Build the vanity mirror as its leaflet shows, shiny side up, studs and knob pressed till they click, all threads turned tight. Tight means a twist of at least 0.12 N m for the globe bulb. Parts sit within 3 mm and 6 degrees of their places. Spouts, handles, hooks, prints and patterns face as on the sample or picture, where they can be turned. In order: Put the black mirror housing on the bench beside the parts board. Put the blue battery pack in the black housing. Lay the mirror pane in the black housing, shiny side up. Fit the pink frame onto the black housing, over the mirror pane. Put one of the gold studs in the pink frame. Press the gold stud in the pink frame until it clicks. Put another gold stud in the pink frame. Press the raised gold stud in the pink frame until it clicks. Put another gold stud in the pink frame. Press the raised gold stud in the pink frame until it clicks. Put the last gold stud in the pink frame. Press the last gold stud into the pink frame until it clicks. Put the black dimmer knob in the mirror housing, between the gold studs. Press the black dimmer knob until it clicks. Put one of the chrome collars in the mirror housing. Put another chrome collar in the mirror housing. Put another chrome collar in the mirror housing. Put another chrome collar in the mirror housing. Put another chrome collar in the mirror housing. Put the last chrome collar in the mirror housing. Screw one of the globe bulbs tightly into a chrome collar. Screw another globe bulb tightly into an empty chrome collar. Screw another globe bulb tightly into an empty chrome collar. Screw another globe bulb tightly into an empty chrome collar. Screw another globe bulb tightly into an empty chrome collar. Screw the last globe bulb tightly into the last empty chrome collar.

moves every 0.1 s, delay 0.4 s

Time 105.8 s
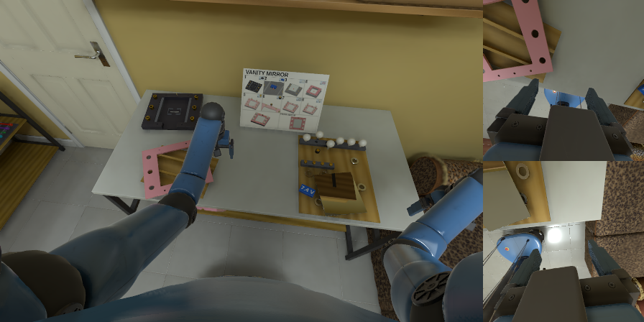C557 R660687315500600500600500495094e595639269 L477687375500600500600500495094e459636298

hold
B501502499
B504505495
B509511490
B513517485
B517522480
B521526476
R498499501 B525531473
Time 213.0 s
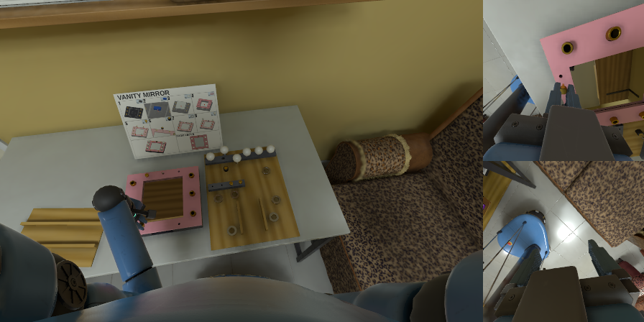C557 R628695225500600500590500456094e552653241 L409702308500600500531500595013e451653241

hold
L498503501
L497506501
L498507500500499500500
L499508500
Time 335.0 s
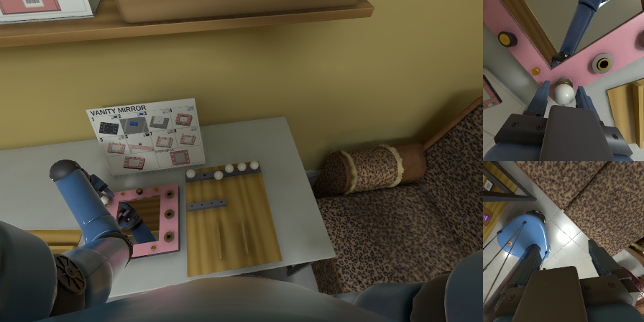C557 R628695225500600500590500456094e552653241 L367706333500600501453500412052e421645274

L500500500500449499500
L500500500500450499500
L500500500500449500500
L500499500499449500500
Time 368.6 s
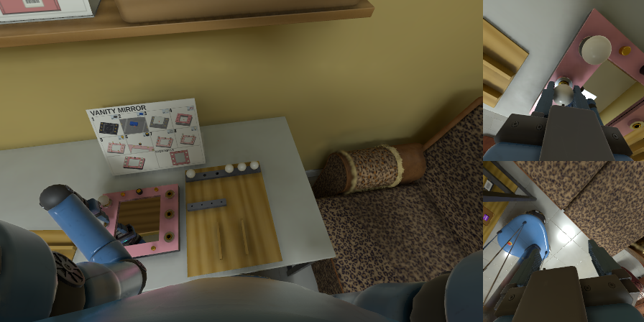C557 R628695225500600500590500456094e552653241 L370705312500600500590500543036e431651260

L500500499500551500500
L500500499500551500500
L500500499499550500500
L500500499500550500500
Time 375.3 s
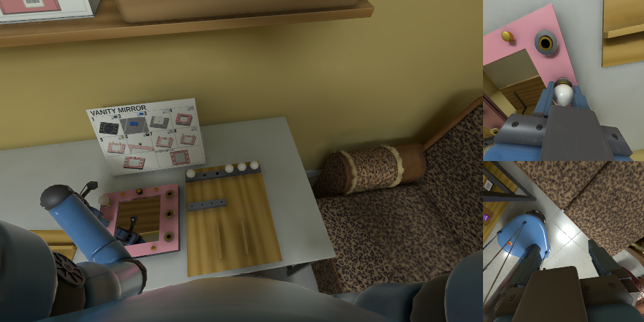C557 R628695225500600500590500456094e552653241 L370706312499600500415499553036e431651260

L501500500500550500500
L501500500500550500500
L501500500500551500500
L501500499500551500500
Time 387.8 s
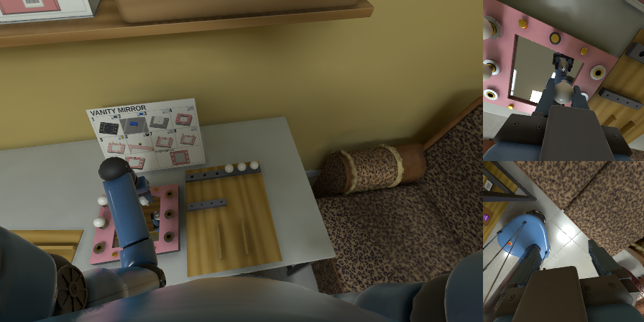C557 R628695225500600500590500456094e552653241 L406696325501600500591499542035e442653255

L464499463499482501500
L464499463499482501500
L466500465500483501500
L470502470500485500500
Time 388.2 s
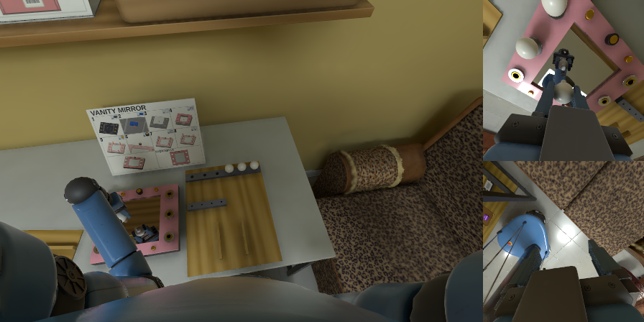C557 R628695225500600500590500456094e552653241 L392695310501600500577499563035e443653251

L480507480499490500500
L490511491499495501500
L497508498
hold
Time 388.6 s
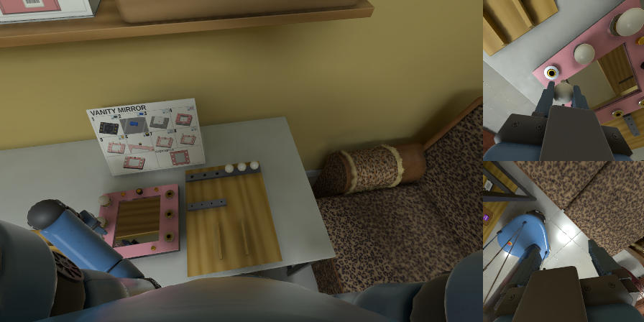C557 R628695225500600500590500456094e552653241 L377695294500600501558499582035e442653249

hold
L500500500
L499501500
L500503500
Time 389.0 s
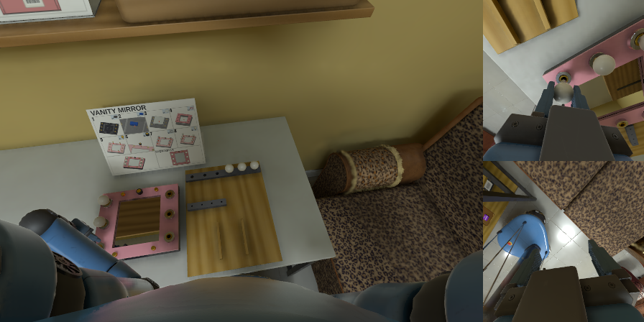C557 R628695225500600500590500456094e552653241 L373698290500600500552500585035e441653249

L500506500
L500507500
L500507500
L500506500
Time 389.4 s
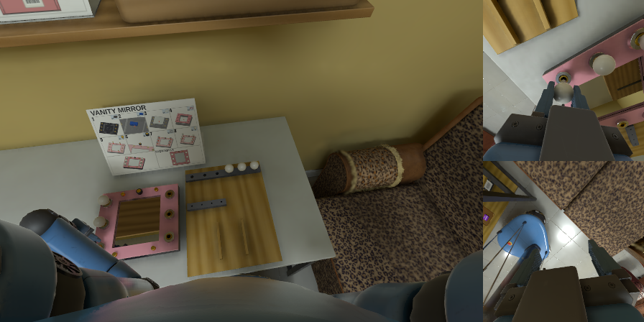C557 R628695225500600500590500456094e552653241 L373699291500600500552500585035e441653249

L500505500
L500503500
hold
hold
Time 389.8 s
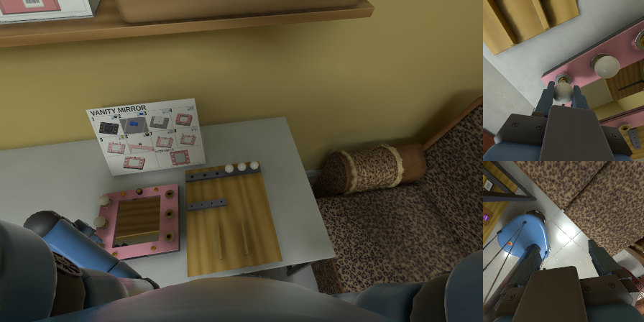C557 R628695225500600500590500456094e552653241 L373702290500600500552500585035e441653249

L500503500500500500504
L500506500500502500500
L500504500500513500500
L499502500500526500500
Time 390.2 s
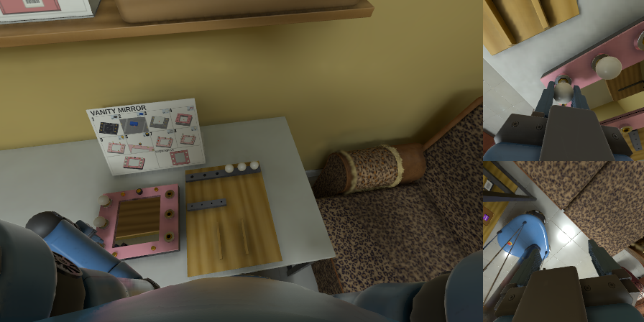C557 R628695225500600500590500456094e552653241 L373703291500600500552500585035e441653249

L499502500500539499500
L500502500500549500500
L500502500500554500500
L500502500500555500500
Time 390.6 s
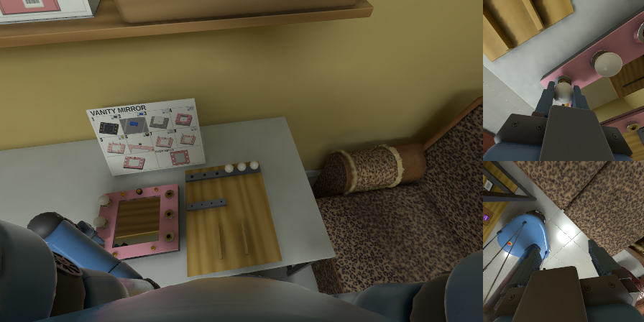C557 R628695225500600500590500456094e552653241 L373704291500600500563500577035e441653249

L500502500500555500500
L500502501500555500500
L500502501500554500500
L501502500500555500500
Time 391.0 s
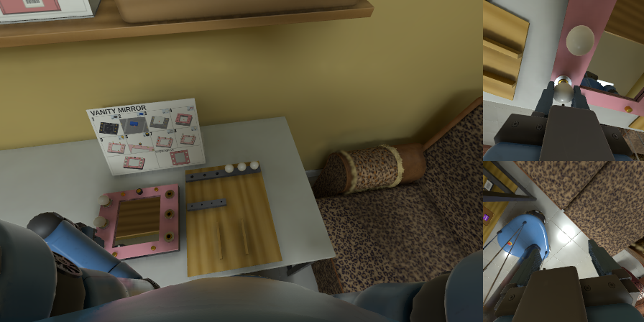C557 R628695225500600500590500456094e552653241 L373704291500600500600500504035e441653249

L501502500500555500500
L501502500500555500500
L501502500500555500500
L501502500500553500512
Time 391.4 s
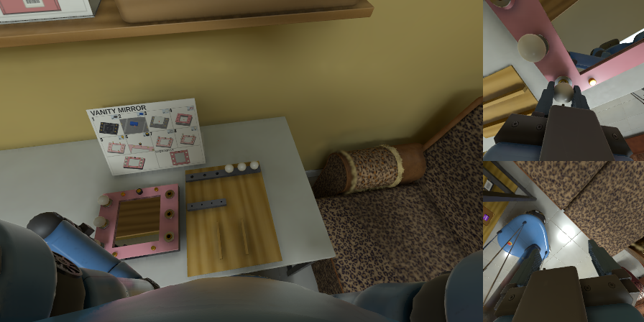C557 R628695225500600500590500456094e552653241 L373704291500600500578500437035e441653249

L501502500500544500500
L501502500500533500500
L501502499500519500500
hold
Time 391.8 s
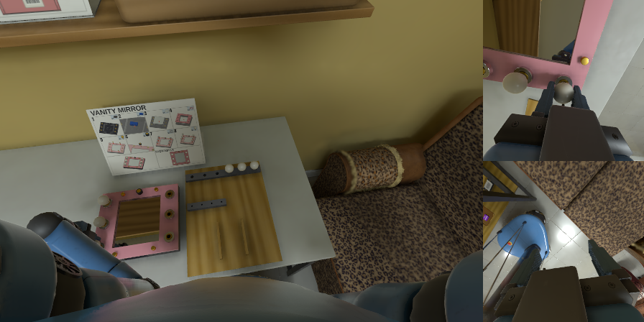C557 R628695225500600500590500456094e552653241 L373704291500600500497500400035e441653249

L500500500
hold
hold
hold
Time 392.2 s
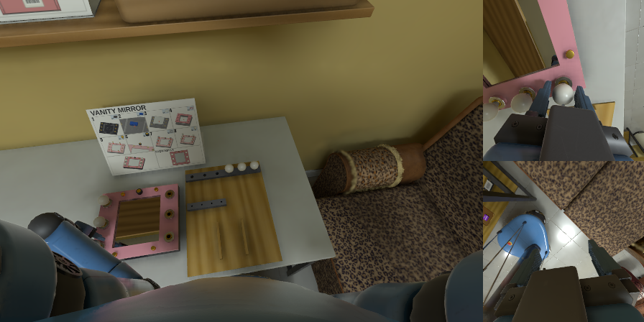C557 R628695225500600500590500456094e552653241 L373705290500600500466500406047e441653249

L500500500500488500500
L500500500500475500500
L500500500500463500500
L500500500500454500500
L500500500500450500500
L500499500500449500500
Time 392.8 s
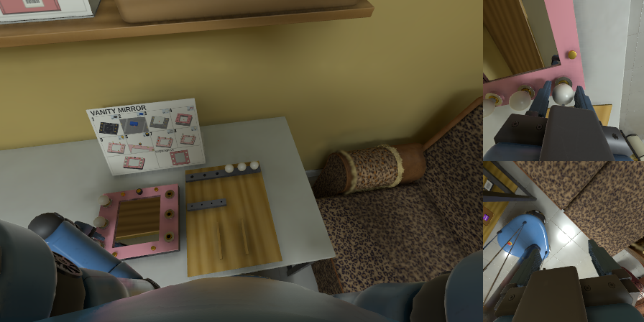C557 R628695225500600500590500456094e552653241 L373705291500600500479500402047e442653249

L500499500500449500500
L500500500500449500500
L500500500500449499500
L500500500500449499500
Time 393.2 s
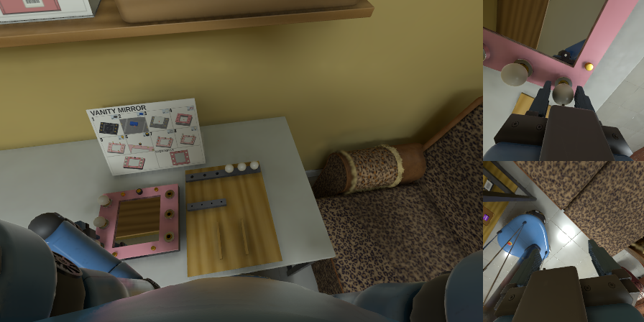C557 R628695225500600500590500456094e552653241 L373705291500600500546500411048e442653249

L500500500500449500500
L500500500500449500500
L501500500500450500500
L500500500499449500500
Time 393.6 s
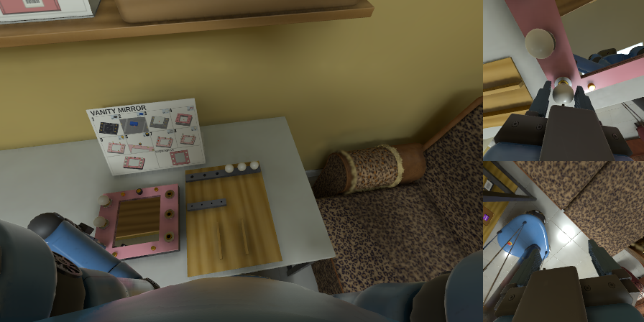C557 R628695225500600500590500456094e552653241 L373705291500600500598500479048e441653249

L500499500500449500500
L500499500500449500500
L500500500500449500500
L500500500500450500500
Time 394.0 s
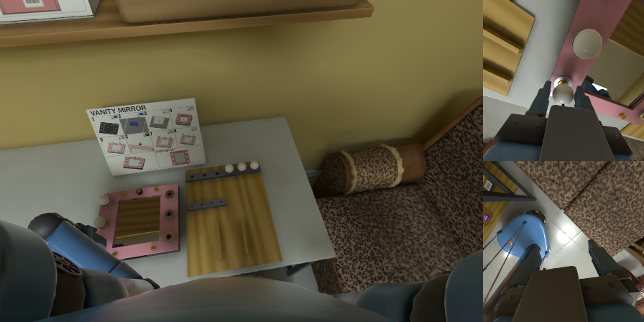C557 R628695225500600500590500456094e552653241 L373705291500600500584500554048e441653249

L500500500500450500500
L500500500500449500500
L500500500500449500500
L500500500500449500500
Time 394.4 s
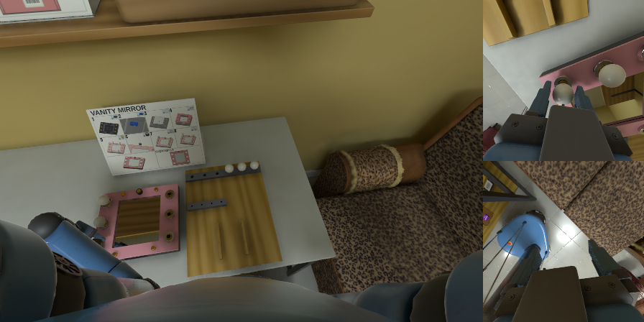C557 R628695225500600500590500456094e552653241 L373705291500600500532500595048e441653249

L500500500500449500500
L500499500500449500500
L500499500500449500500
L500500500500449500500
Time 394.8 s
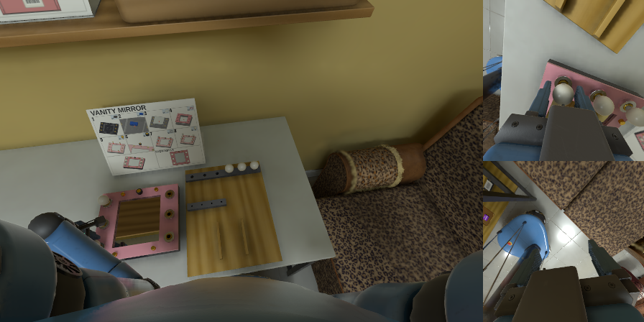C557 R628695225500600500590500456094e552653241 L373705291500600500448500585048e441653249

L500500500500449500500
L500500499500450500500
L500500499500450500500
L500500500500451500494
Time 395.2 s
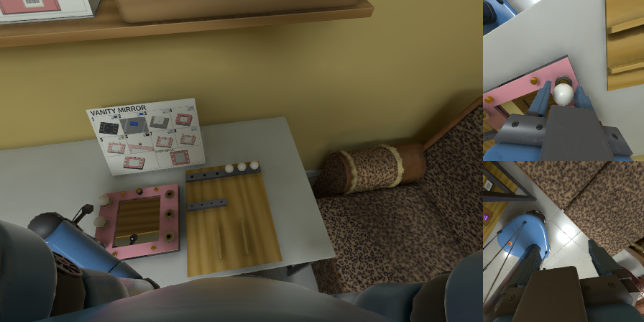C557 R628695225500600500590500456094e552653241 L373705291500600500403500524048e441653249

L500500500500459500500
L500500500500469500500
L500500500500483500500
L500499500500495500494
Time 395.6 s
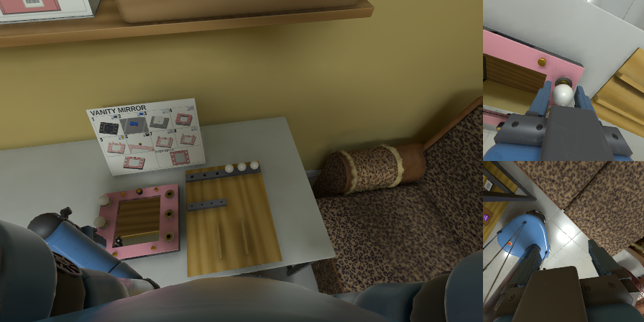C557 R628695225500600500590500456094e552653241 L373705290500600500413500450047e441653249

hold
L500499500500500500494
hold
L500499500500500500494
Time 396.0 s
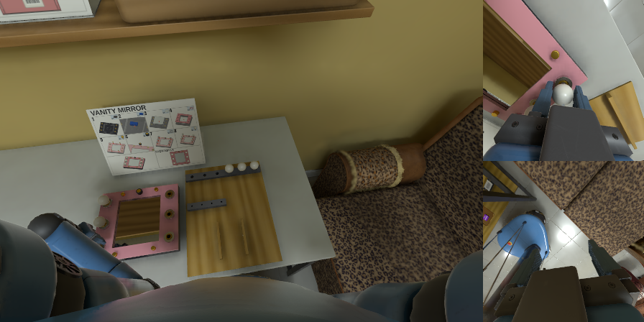C557 R628695225500600500590500456094e552653241 L373705291500600500432500427037e441653249

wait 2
L500499500500512500500
L500499500500526500500
L500500500500537500500
L500500500500546500500
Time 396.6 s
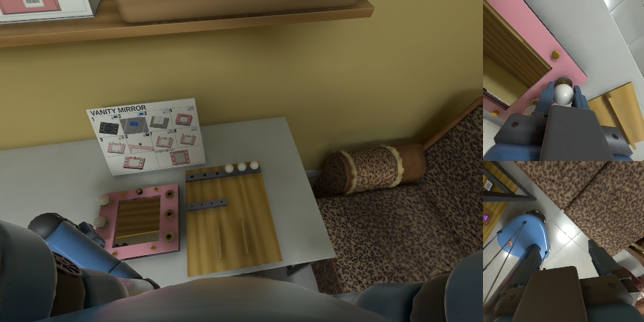C557 R628695225500600500590500456094e552653241 L373705291500600500432500427036e442653249

L500500500500550500500
L500500500500551500500
L500500500500551500500
L500500500500550500500
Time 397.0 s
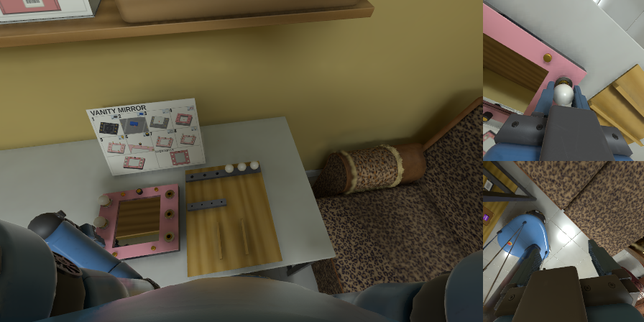C557 R628695225500600500590500456094e552653241 L373705291500600500411500455036e441653249

L500500500501551500500
L500500500501551500500
L500500500500551500500
L500500500500551500500
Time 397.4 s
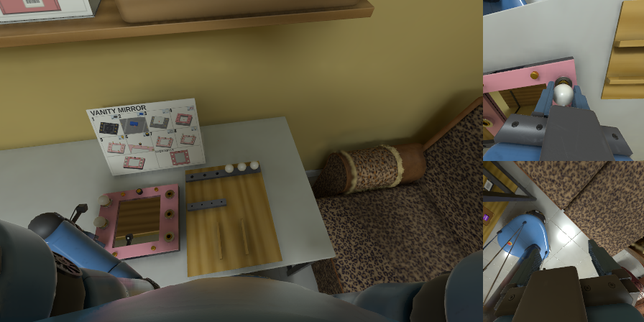C557 R628695225500600500590500456094e552653241 L373705291500600500408500539036e441653249

L501500500501551500500
L501500500501550500500
L501500500500551500500
L501500500501551500500
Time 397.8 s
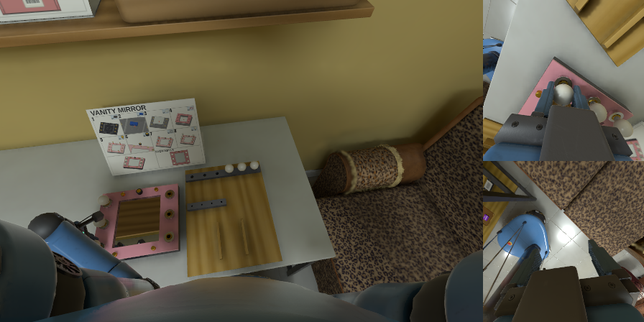C557 R628695225500600500590500456094e552653241 L373705291500600500462500592036e441653249

L500500499501551500500
L501500499500551500500
L501500499500550499500
L501500499500550499500
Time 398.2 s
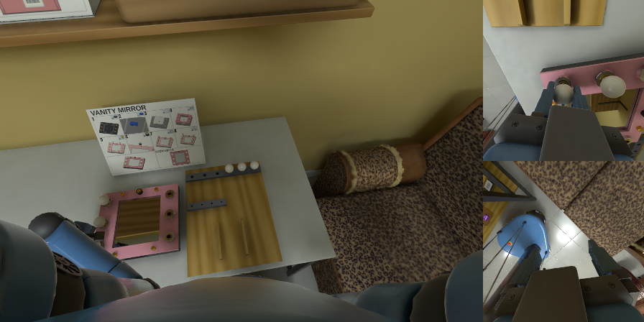C557 R628695225500600500590500456094e552653241 L373705291500600500528500596036e442653249

L501500499500551500500
L500500499500551499500
L500500499500551499500
L500500499500551500500
